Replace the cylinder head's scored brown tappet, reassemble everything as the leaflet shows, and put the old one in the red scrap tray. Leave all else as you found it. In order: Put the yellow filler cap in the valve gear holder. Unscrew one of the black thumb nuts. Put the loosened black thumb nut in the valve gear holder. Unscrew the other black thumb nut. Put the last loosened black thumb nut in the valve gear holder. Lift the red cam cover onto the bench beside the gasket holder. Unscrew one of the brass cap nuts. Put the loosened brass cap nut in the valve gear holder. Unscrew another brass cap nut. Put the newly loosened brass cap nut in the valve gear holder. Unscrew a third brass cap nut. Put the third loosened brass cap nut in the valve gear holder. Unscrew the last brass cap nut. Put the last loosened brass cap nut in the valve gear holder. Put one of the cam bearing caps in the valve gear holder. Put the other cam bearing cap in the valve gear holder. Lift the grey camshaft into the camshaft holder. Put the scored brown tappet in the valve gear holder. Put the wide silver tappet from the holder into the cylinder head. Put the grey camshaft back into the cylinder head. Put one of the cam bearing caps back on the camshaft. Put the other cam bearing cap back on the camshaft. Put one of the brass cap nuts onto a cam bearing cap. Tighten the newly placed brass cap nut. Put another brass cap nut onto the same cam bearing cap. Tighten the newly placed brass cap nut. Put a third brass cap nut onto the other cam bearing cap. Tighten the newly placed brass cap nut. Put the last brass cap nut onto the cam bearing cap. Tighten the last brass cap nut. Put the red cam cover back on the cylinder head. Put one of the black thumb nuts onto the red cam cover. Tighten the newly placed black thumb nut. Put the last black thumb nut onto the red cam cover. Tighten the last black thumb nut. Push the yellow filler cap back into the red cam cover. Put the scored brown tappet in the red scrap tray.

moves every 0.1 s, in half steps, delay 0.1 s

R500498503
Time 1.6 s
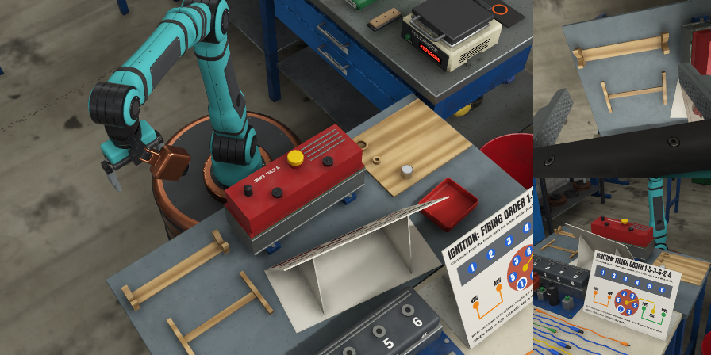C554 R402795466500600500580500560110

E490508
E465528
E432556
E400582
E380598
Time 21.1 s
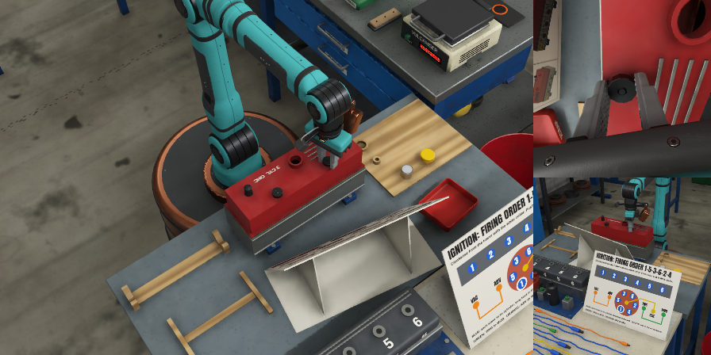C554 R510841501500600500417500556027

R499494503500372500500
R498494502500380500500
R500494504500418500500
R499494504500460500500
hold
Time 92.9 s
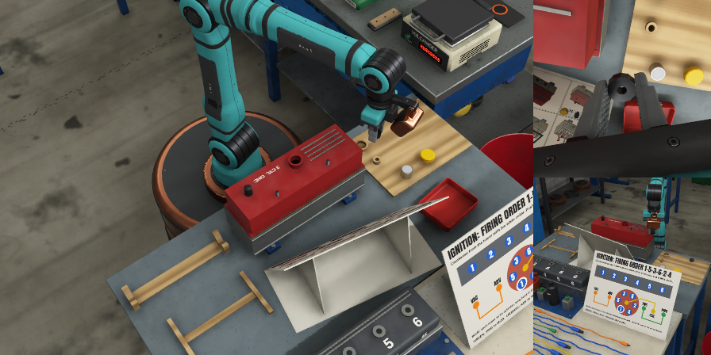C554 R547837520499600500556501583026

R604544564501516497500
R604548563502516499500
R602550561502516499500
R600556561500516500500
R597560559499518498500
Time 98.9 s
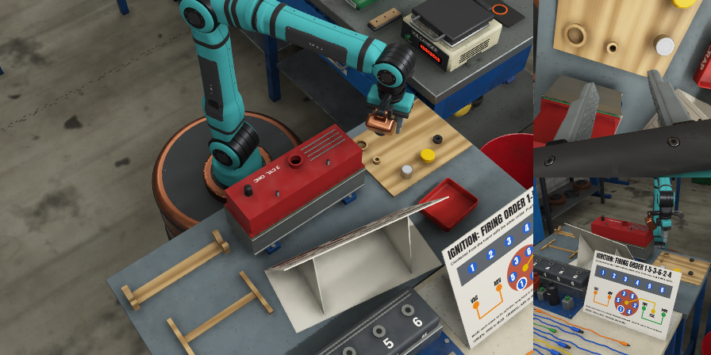C554 R550842529500600500590500456051

R395454457501546502500
R394458457498546501500
R396460455498544501500
R398462459498544501500
R402466459500544503500
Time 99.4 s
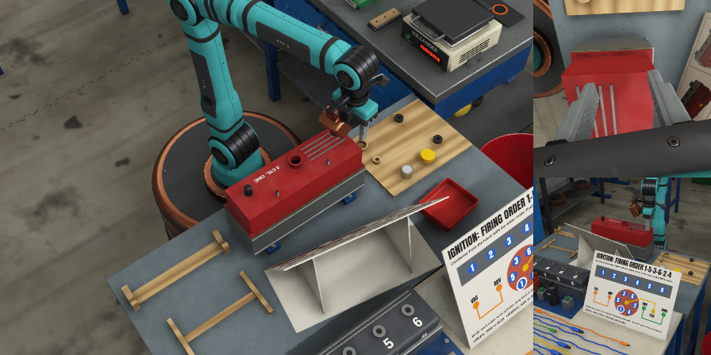C554 R524832518501600500565500424051

R405472460499546502500
R409476462499546502500
R415482465499546502500
R422484467499544502500
R428490470499544502500
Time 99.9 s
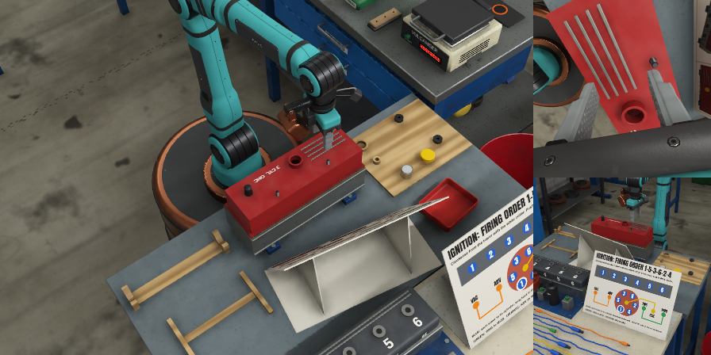C554 R506828510500600500537500407051

R436496472499544502500
R444502476499546502500
R453508480500546500500
R463514487500544500500
R472520490500542500500
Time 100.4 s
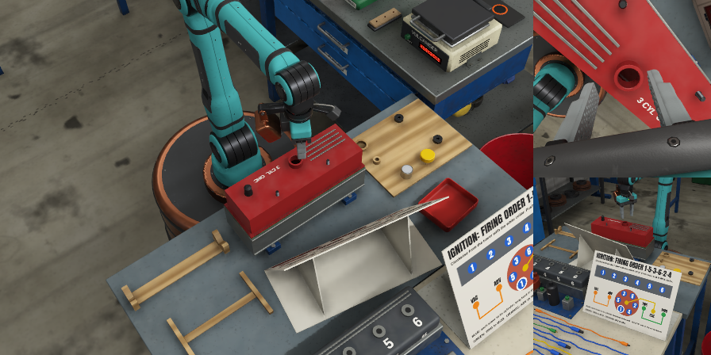C554 R492828504500600500502500400051

R484522496498534502500
R492518499498524502500
R496510503500514500500
R498504502500506500500
hold
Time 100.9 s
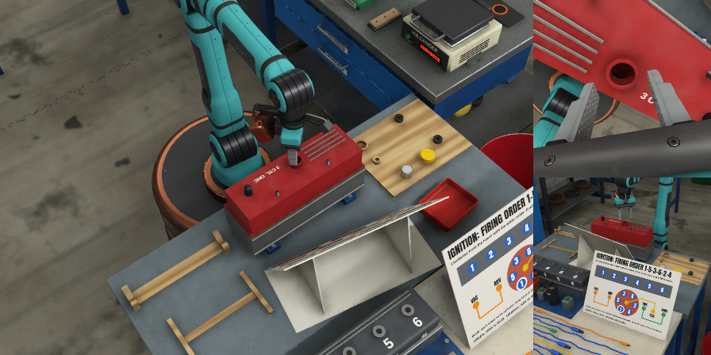C554 R490832503500600500481500402051

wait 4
R500498502
hold
hold
hold
R498510502
R498524502
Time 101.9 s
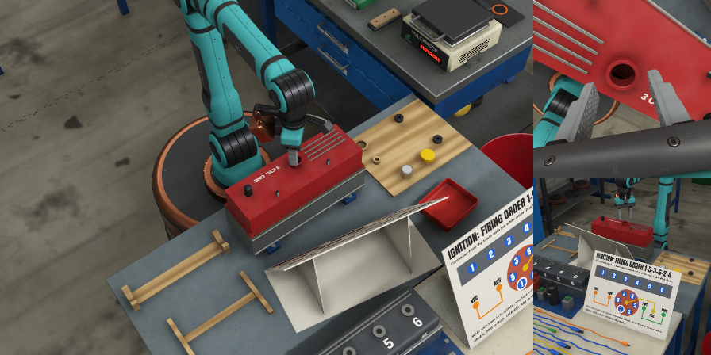C554 R490832503500600500481500402051

R498536500
R498536500
R498528502
R500516502
hold
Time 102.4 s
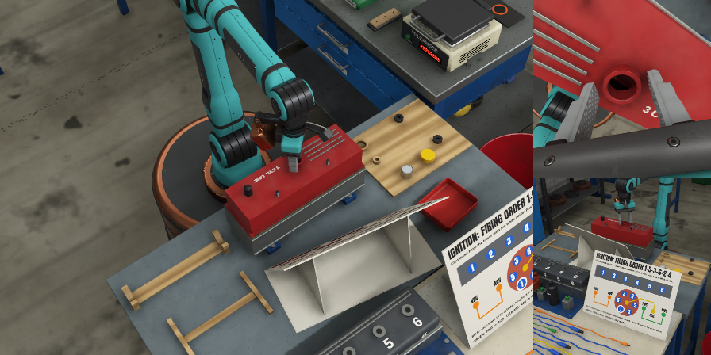C554 R490840503500600500481500402051

hold
R498500502
R498498502500498500460
R498498502500500500460
R498498502500500500460
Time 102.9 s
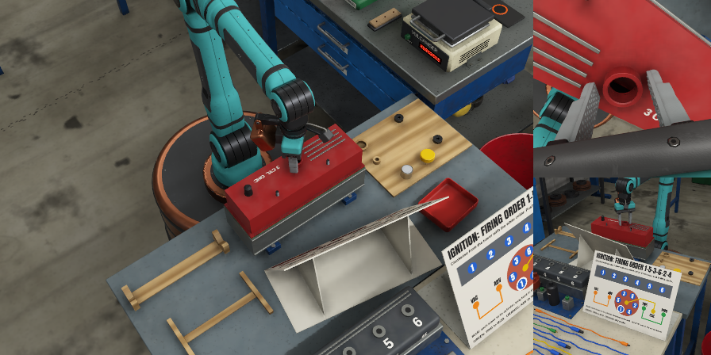C554 R490840503500600500481500402039

R498498502500500500490
R498498502500500500490
R498498502500500500490
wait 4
R498480502
R498462502
R498442502
R500432500
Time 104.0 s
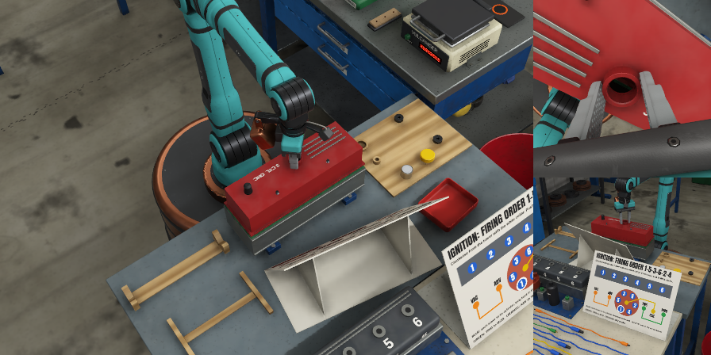C554 R490837503500600501481501402037

R500422502
R500422500
R498424502
R498428498
R492426489
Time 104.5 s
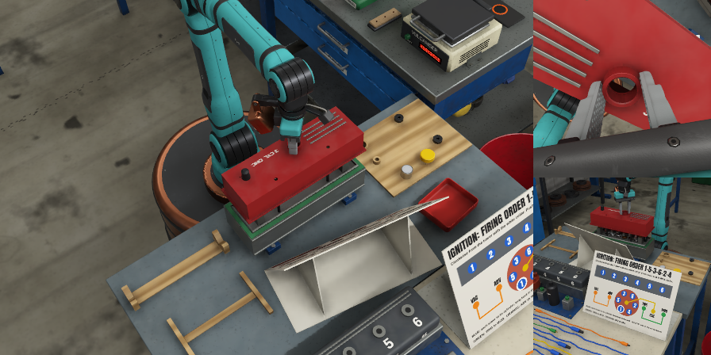C554 R490822503500600501481501402037

R481422475
R462424450
R446428429
R432438409
R427448402
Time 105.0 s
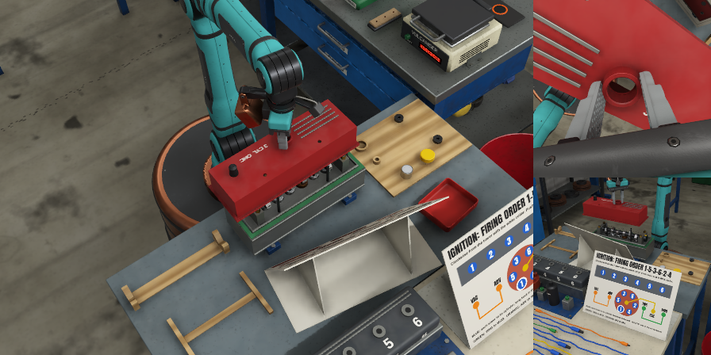C554 R483806493500600501482501402037

R424456398
R424464398
R422470397
R422474397
R421480395
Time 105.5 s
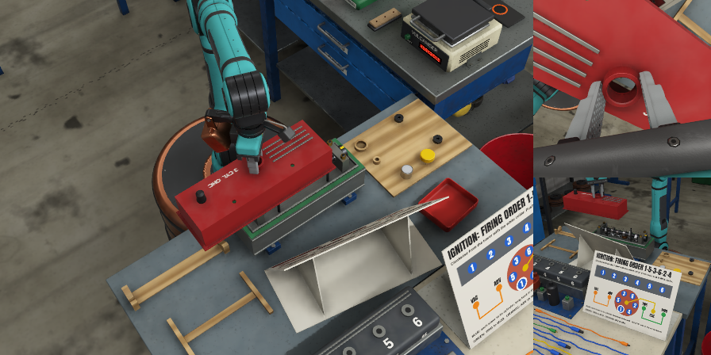C554 R464798467500600501482501402037

R422484397498500500500
R422492397
R422496397
R424504394
R424512396
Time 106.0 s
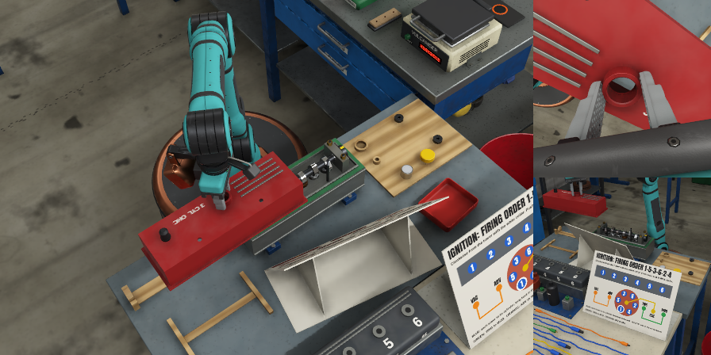C554 R448797445500600501482501402037

R424522398
R427532402
R432548409
R438566418
R452588438
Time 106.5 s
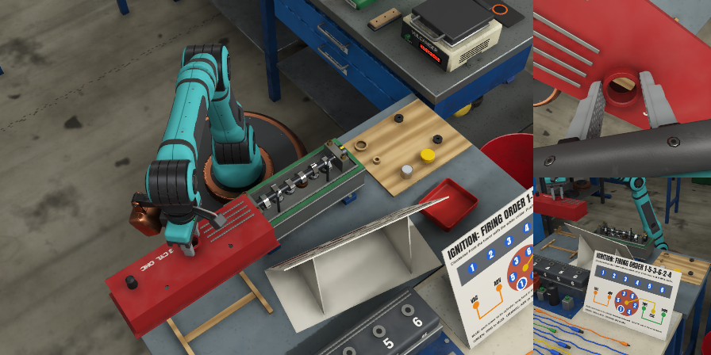C554 R431806422500600501482501402037

R468604457
R484616481
R495620495
R501624504
R501622504
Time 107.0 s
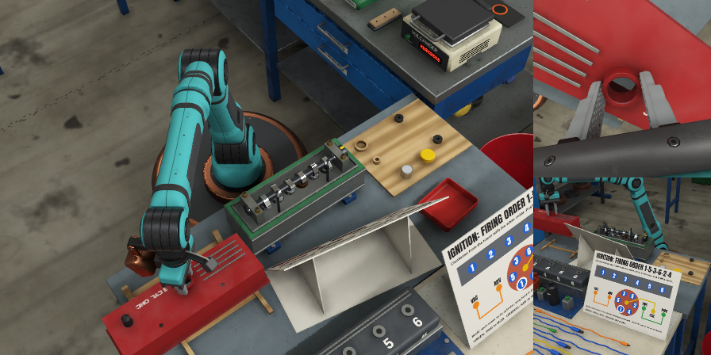C554 R425832414500600500482500402037

R501622504
R501614504
R503590506
R503562506
R501534504
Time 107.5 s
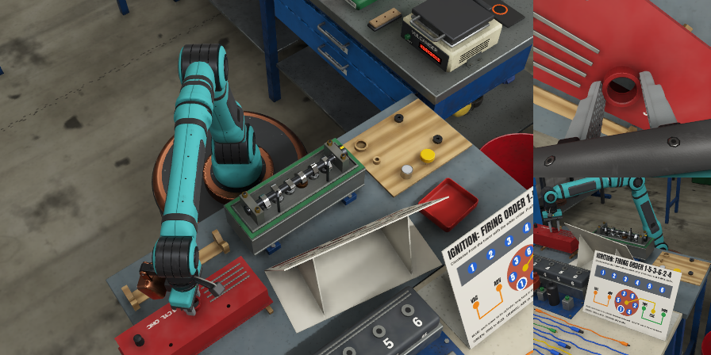C554 R425859414500600501482501402037

R501520504
hold
hold
hold
R500492502
hold
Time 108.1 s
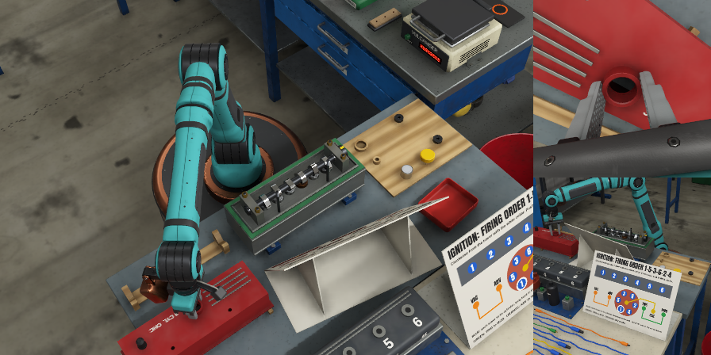C554 R425863414500600500482500402037

hold
hold
R501498504500500500514
R501498504500500500512
hold
hold
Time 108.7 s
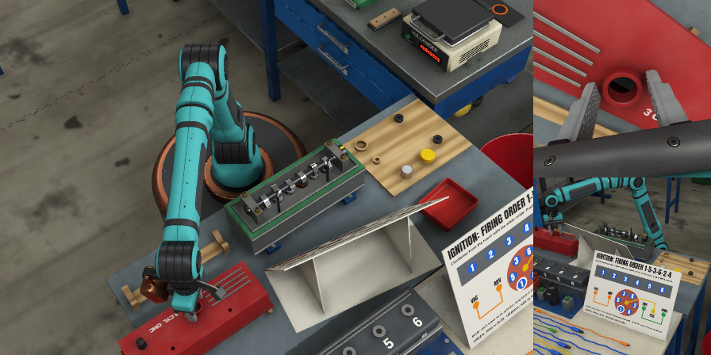C554 R425863415500600500482500402050

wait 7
R501496504
hold
hold
R500480502
R503462506
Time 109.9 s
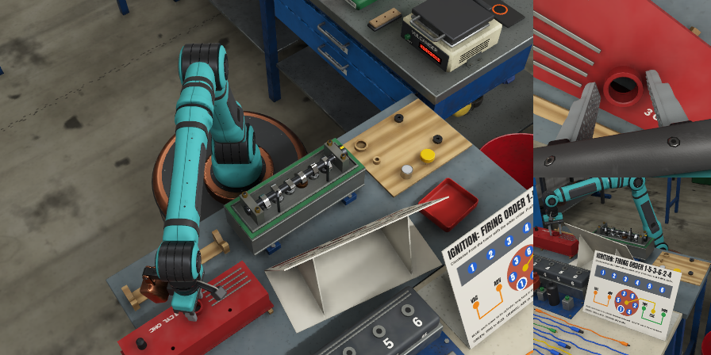C554 R425863415500600500482500402049

R508438519498512500500
R515424536498524500500
R525418560500532500500
R535424580500532500500
R543432596500530500500
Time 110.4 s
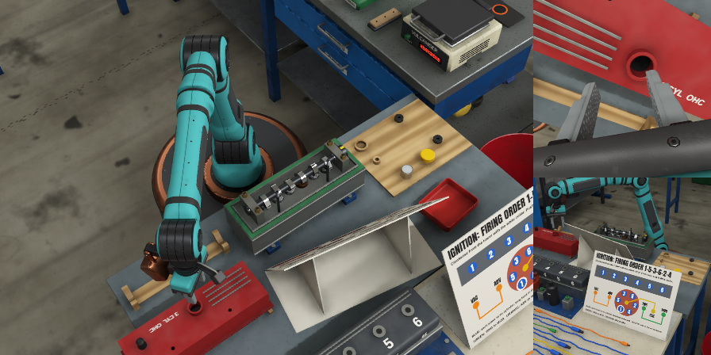C554 R428849422500600500467500405049

R545442605500528500476
R546450607502526499500
R546458609502524499500
R548462611500522500500
R548466613500524500500
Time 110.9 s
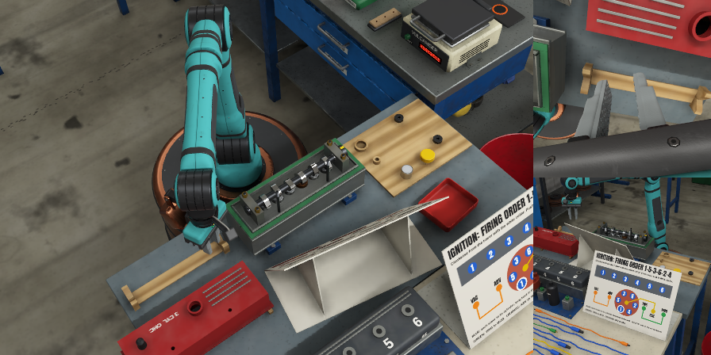C554 R439837445500600500448500415025

R548472614500524500500
R548480613502526499500
R550490613502526499500
R548500613502530499500
R545516605501532499500
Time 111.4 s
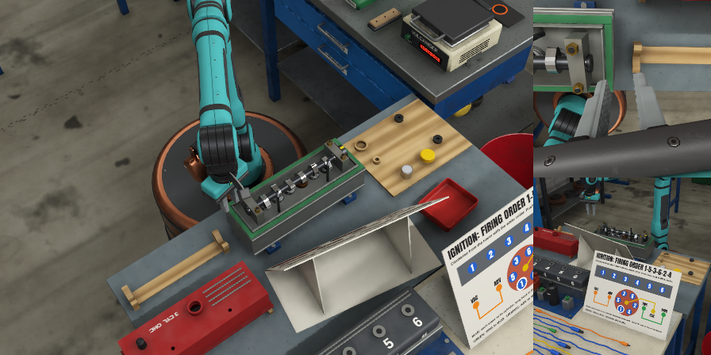C554 R451833473500600500430499429025

R537530587500534500500
R524540557500528500500
R512538530501520498500
R503526512501510498500
hold
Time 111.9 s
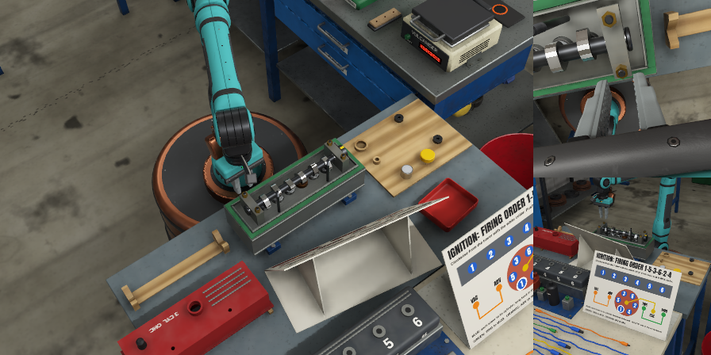C554 R456841485500600500417500444025

R501500503
hold
hold
R500508500
R500520500
R500530500
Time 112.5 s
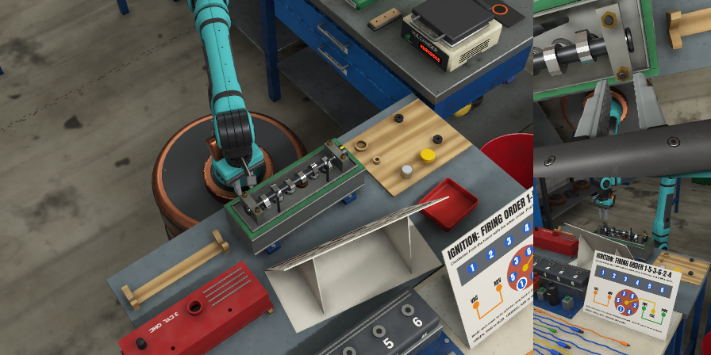C554 R456843485500600500417500444025

R499530502
R499524502
R499514502
hold
hold
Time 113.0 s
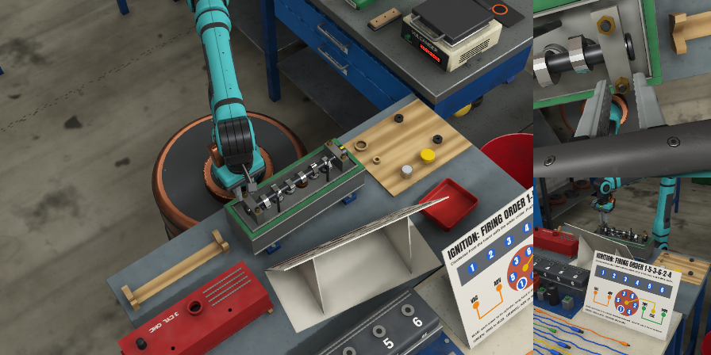C554 R456848485500600500417500444025

R499498502500502500475
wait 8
R499500502
hold
hold
R499500502500454500500
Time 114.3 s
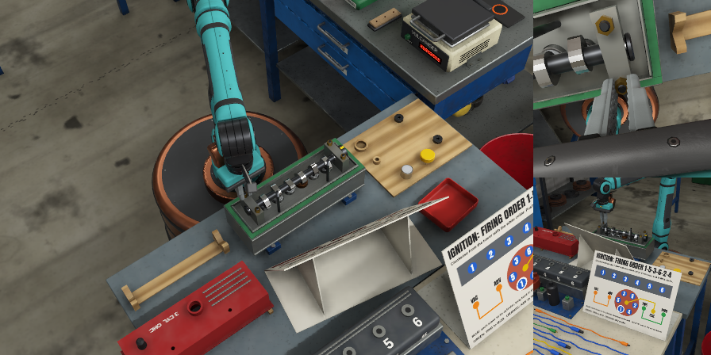C554 R456848485500600500417500444012

R499498502500408500500
R499498502500376500500
R499498501500372500500
R498498501500372500500
R498498501500370500500
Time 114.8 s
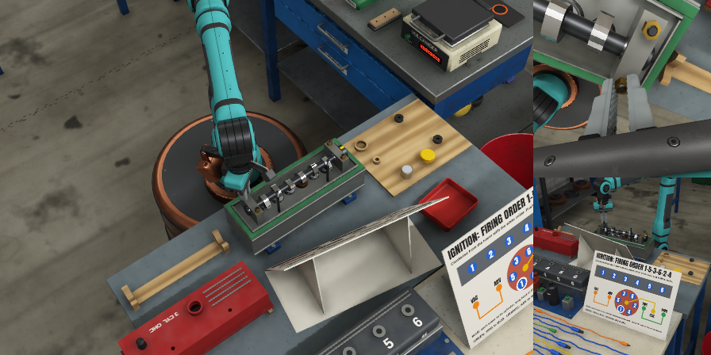C554 R456848485500600500488500401012

R498498502500370500500
R498498502500370500500
R499498502500372500500
R499498502498372499500
R499498502498372499500
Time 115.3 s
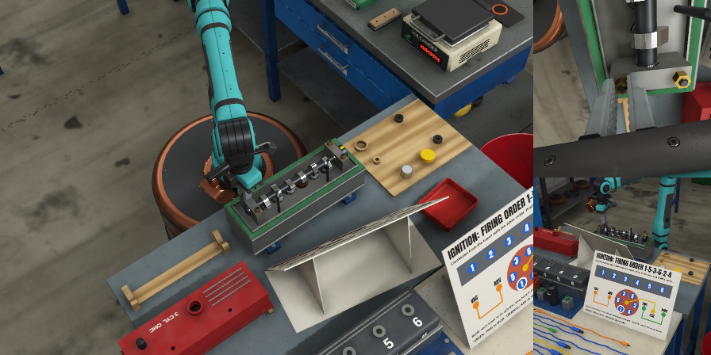C554 R456848485500600500579500438012

R498498501500370500500
R498498501500370500500
R498498501500370500500
R498496502500370500500
R500496502500370500500
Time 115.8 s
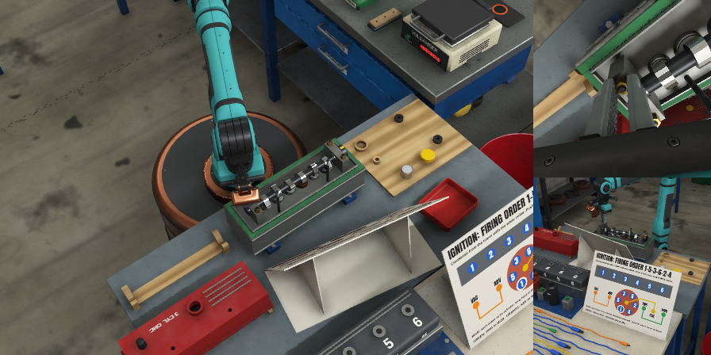C554 R456848485500600500597500526012

R499496502500372500500
R499496502500372500500
R499496501500370500500
R498496501500370500500
R498496501500370500500
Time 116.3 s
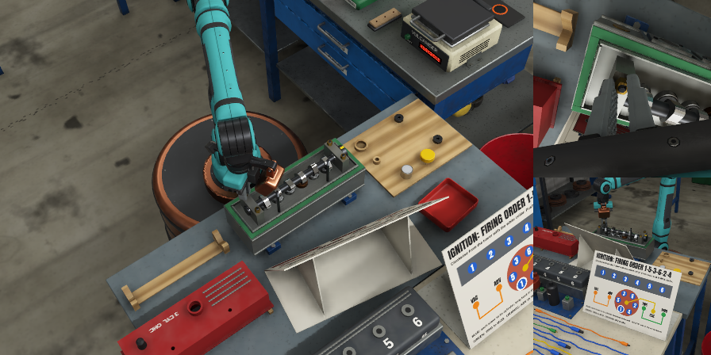C554 R456848485500600500528500596012

R498496502500372500500
R500496502500372500500
R500496502500372500500
R499496502500370500500
R499496502502378501500
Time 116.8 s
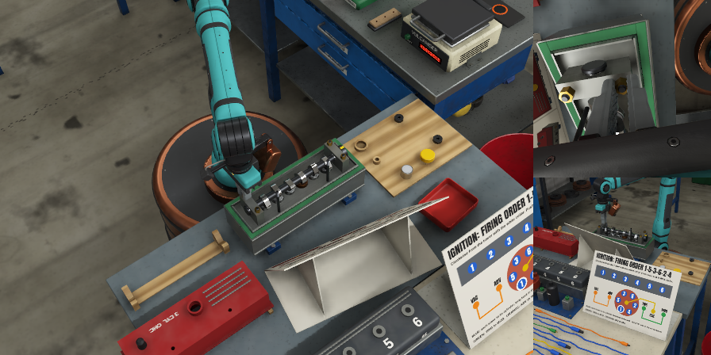C554 R456848485500600500426501567012

R499496501501416501500
R498496501501460502500
hold
hold
hold
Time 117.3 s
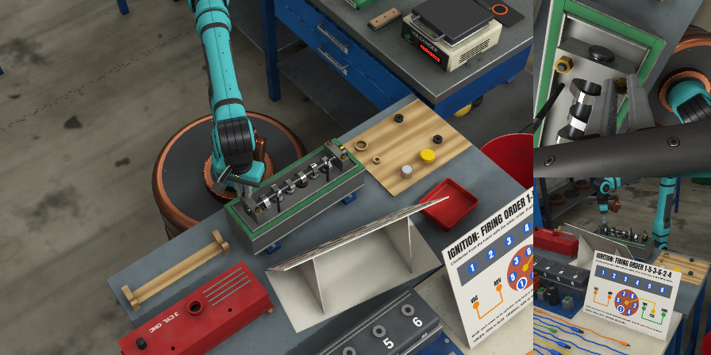C554 R456848485500600500406500535012

R499498503500500500514
R499498503498508501511
R499500503498546501500
R501500502500588500500
R501498502500616500500
R500498500500626500500
